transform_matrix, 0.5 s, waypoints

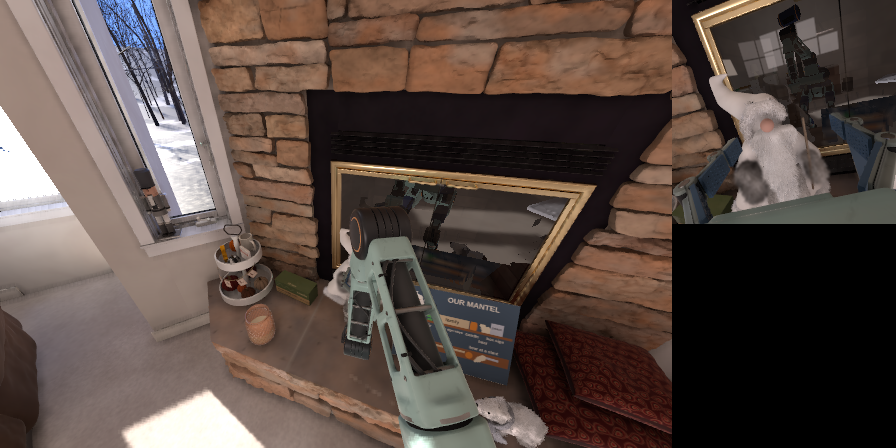R 625 12 369, 97 -23 -2, -23 -97 2, 138. Base. Head 0 31. Camera 10 135 946, 86 0 -51, 0 -100 0
matrix: 0.027 -0.233 0.972 0.625 0.014 -0.972 -0.234 0.012 1.000 0.020 -0.023 0.369; gripper: 0.138
base: 0.000 0.000 0.000
head: 0.001 0.540

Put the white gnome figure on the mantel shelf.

matrix: 0.084 -0.220 0.972 0.597 0.005 -0.975 -0.221 0.055 0.996 0.024 -0.081 0.169
